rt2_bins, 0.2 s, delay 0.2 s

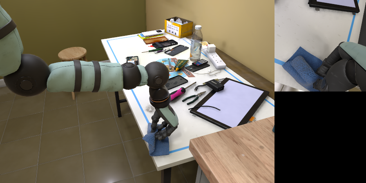R 417 21 42, -47 9 -88, 86 -18 -48, 0, tips 14 39 125, 21 50 125, 5 49 126, -11 47 122, -28 48 110. Camera 229 -483 586, 20 80 -57, 96 -29 -6

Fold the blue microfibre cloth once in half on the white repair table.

0 132 127 123 128 132 128 255 128 128 128 128 128 128 128 128 128 128 128 128 128 128 128
